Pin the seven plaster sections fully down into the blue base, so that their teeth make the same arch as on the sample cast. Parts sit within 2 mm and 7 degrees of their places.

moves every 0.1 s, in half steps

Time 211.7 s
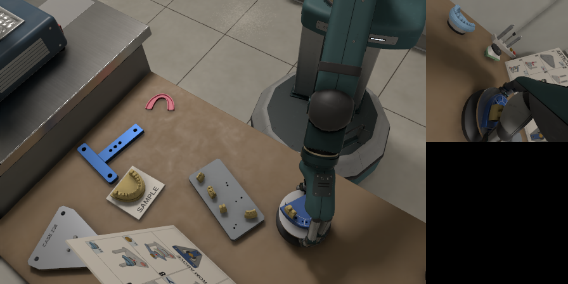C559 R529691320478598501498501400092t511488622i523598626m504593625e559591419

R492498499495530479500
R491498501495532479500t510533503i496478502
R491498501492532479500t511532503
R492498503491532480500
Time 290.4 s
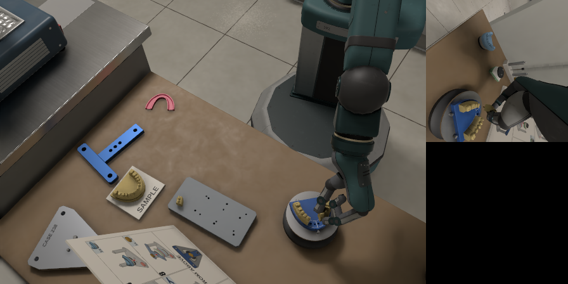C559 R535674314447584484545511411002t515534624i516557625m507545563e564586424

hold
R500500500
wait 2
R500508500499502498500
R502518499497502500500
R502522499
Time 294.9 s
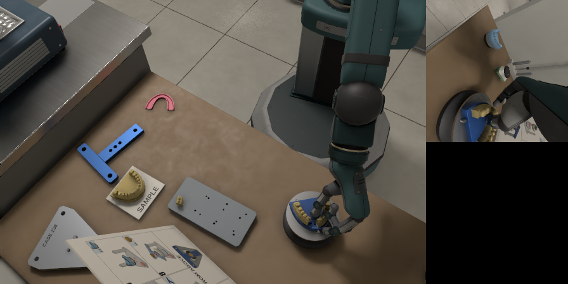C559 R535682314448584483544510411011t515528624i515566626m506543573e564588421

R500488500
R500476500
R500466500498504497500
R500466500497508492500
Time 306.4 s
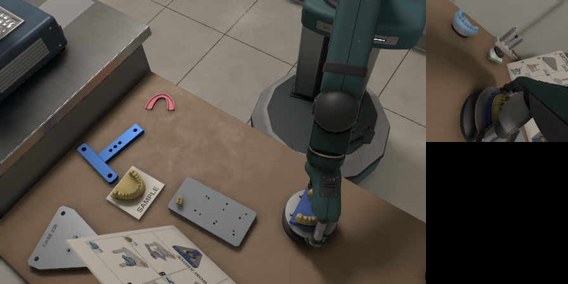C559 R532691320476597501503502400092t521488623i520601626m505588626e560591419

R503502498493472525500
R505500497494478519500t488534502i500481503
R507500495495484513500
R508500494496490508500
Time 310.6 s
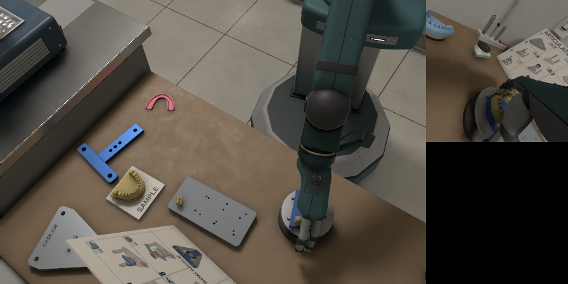C559 R530691320497600501473500404096t515477617i521617617m504617619e559591419

R498498501492530479500
R498500501492530479500
R498500501491530480500
R498502501489530481500
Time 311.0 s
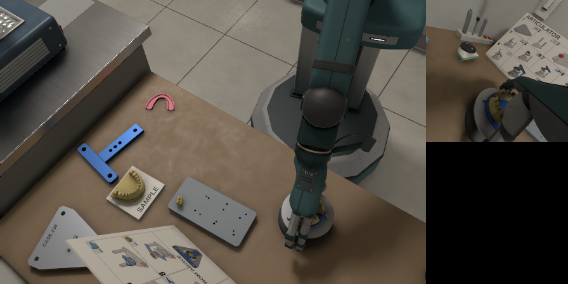C559 R531691320510599495455500411096t515477617i521617617m504617619e558590420

R498500501487528482500
R498502501490522485500
R498502501492516489500
R500502500495510493500
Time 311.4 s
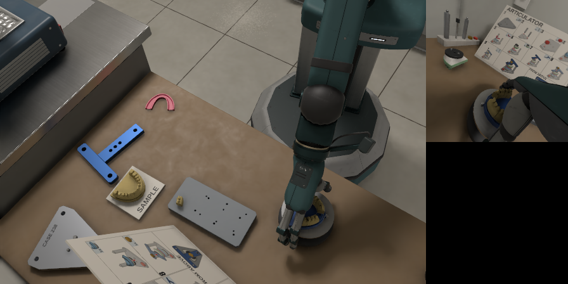C559 R531691320521596483438500422096t515477617i521617617m504617619e558590421

R500500500
hold
hold
Rt500504502i500496503m500495503
hold
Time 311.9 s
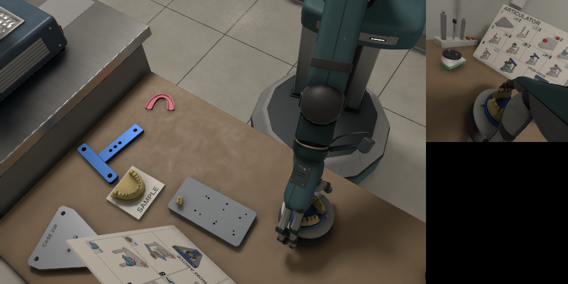C559 R531691320522596482436500423096t515479617i521615619m504615620e558589421

Ri500495503m500495503
Rt500502502i500494504m500495503
Ri500494504m500495503
Rt500502501i500494503m500495503
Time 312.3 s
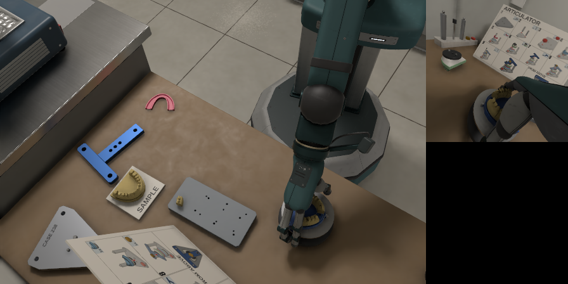C559 R531691320522596482436500423096t515481620i521610623m504610624e558589421

Rt500497498m500495502
Ri500499501m500495501
Rm500495500
Rm500495500
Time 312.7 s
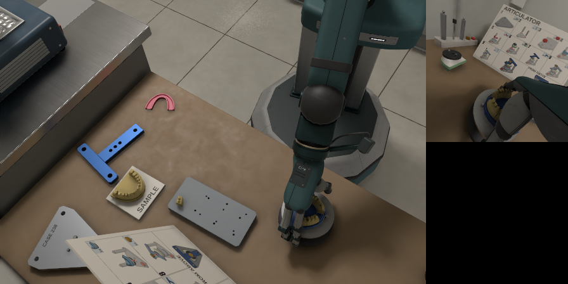C559 R531691320522596482436500423096t515478618i522607624m504603625e558590421

Rm500495500
Rm500495500
Rm500495500
Rm500495500
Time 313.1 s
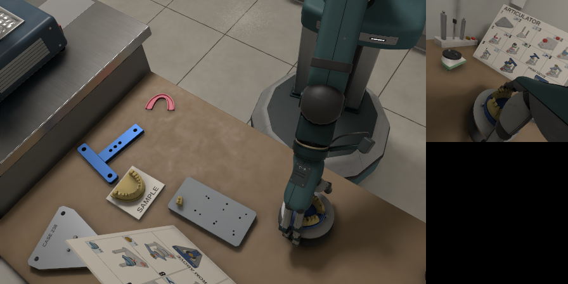C559 R531691320522596482437500423096t515478618i522607623m505597625e558589421

Rm500495500
Rm499500500
Rt500507502i499496501m500498500
Rt500518505i499488503m500494500
Rt500529506i499481504m500489499
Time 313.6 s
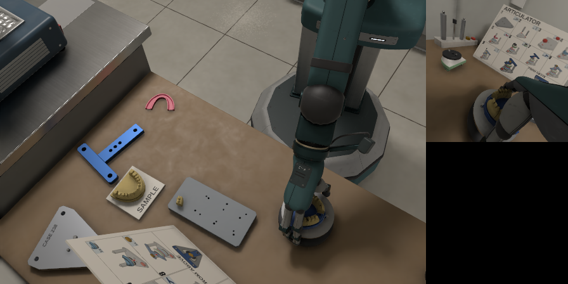C559 R531691320522596482437500423094t515489621i521602625m504593625e558589421

Rt500529505i499479504m500489500
Rt501526503i499477504m500486499
Rt501528503i499476504
R498502501501498502500m501485499
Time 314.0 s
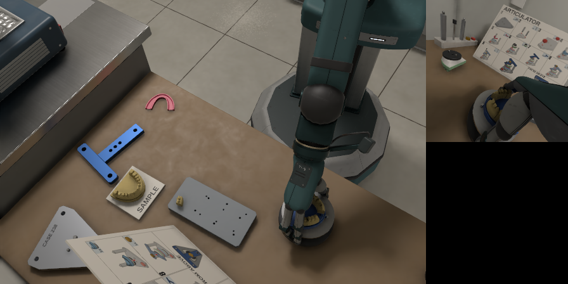C559 R531691320522596482437500423090t514491623i521601626m503591625e558589421

R500504500503494505500t502530502m501487499
R501504502507486510500
R503504500510478515500
R503504498513472518500
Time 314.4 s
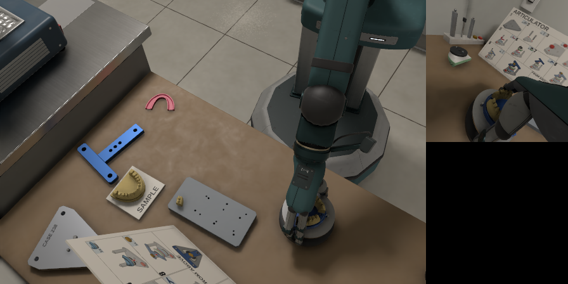C559 R531691320516598489446500416090t519491623i520602625m503590625e558590421

R503504498512468521500t496530502
R504504499511466522500
R504502499511466522500t491531502m502490499
R506502498509468520500
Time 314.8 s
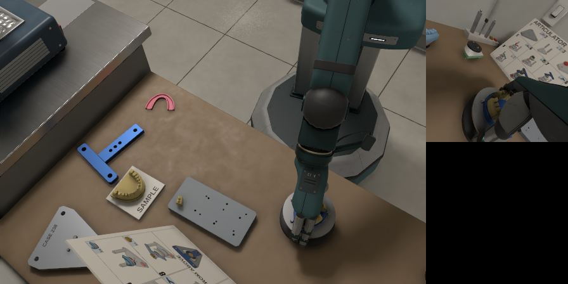C559 R530691320503600499465500406091t521490623i519602625m503589625e558590420

R506502498504474517500t490531502
R504502499504482512500
R504502499t489531502i502475504
hold
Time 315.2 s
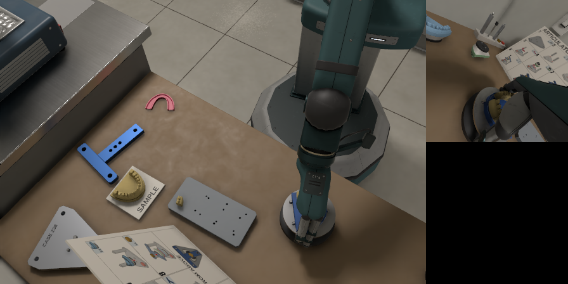C559 R530691320497600501474501404091t517490623i520602625m504590626e559591419

R504502499500496503500
hold
hold
R500502500
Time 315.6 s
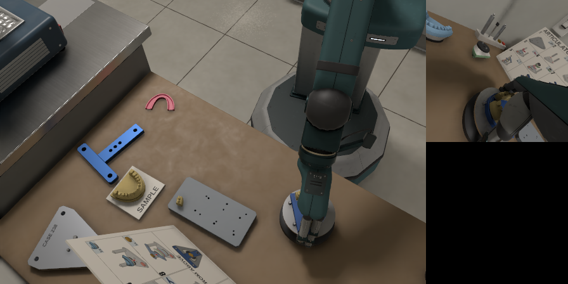C559 R531691320497600501474500403092t511490623i521602625m505591626e559591419

Rt499531502
hold
R498502501500496503500t502530503m500488499
R498502501500492507500
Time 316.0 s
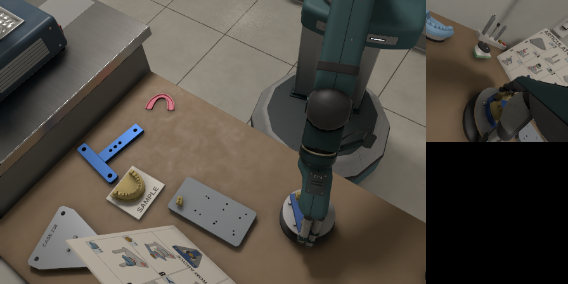C559 R531691320495600501476500403092t511490623i522602625m505591626e559591419

R498502501501484512500
R498502501503476518500t503530503
R500502500503470522500
R501502502501468526500
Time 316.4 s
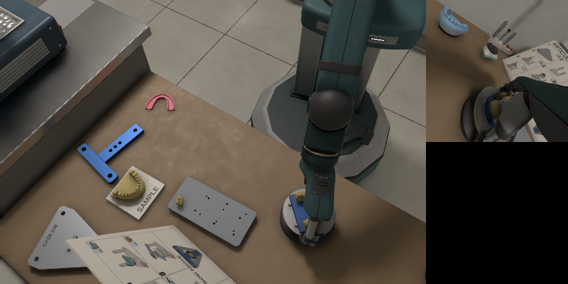C559 R530691320483599502493501400092t518489623i520602625m505590626e559591419

R503504500500466527500
R504504502498466528500t494531502
R504504502496470525500
R506504501497476520500
